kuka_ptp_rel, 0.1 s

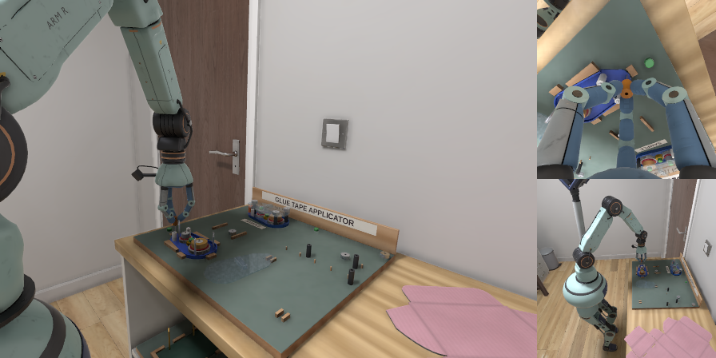R joints -33 31 110 -5 34 14, 381 258 72, -1 0 -100, 92 40 -1, 10, tips 0 -14 146, 12 7 146, -10 6 146. Torso joints 303. Base. Camera 15 -418 357, 72 66 -23, 68 -73 4

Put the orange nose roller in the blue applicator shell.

PTP_REL {A1 0.09, A2 0.24, A3 -0.09, A4 -0.01, A5 -0.15, A6 -0.07}
GRIP(0.0)
